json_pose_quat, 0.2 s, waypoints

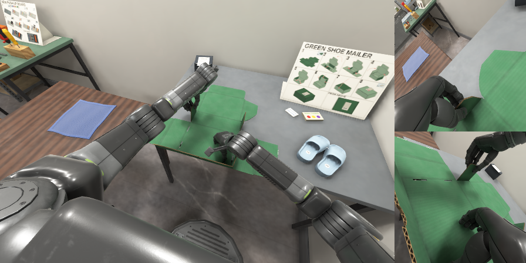R 450 65 16, 1 0 -100, 82 58 1, 81, tips 14 -3 124, 21 93 125, 4 93 124, -12 95 122, -27 93 108. L 618 253 71, -3 -17 -99, -21 -96 17, 0, tips 15 -41 124, 21 -57 125, 4 -53 125, -12 -51 122, -28 -53 109. Base. Head 20 51. Camera 70 27 625, 57 22 -79, 35 -94 -1
{"right": {"position": [0.450, 0.065, 0.016], "rotation": [0.006, 0.461, 0.887, 0.003], "gripper": 0.081, "thumb": [0.014, -0.003, 0.124], "index": [0.021, 0.093, 0.125], "middle": [0.004, 0.093, 0.124], "ring": [-0.012, 0.095, 0.122], "little": [-0.027, 0.093, 0.108]}, "left": {"position": [0.618, 0.253, 0.071], "rotation": [0.084, 0.991, -0.107, -0.007], "gripper": 0.000, "thumb": [0.015, -0.041, 0.124], "index": [0.021, -0.057, 0.125], "middle": [0.004, -0.053, 0.125], "ring": [-0.012, -0.051, 0.122], "little": [-0.028, -0.053, 0.109]}, "base": [0.000, 0.000, 0.000], "head": [0.358, 0.888]}

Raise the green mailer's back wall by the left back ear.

{"right": {"position": [0.446, 0.061, -0.003], "rotation": [0.002, 0.462, 0.887, -0.008], "gripper": 0.079, "thumb": [0.015, 0.000, 0.125], "index": [0.021, 0.094, 0.126], "middle": [0.004, 0.095, 0.125], "little": [-0.028, 0.095, 0.106]}, "left": {"position": [0.619, 0.253, 0.071], "rotation": [0.085, 0.991, -0.108, -0.007], "thumb": [0.016, -0.052, 0.119], "index": [0.020, -0.049, 0.122], "middle": [0.004, -0.050, 0.123]}, "head": [0.360, 0.886]}
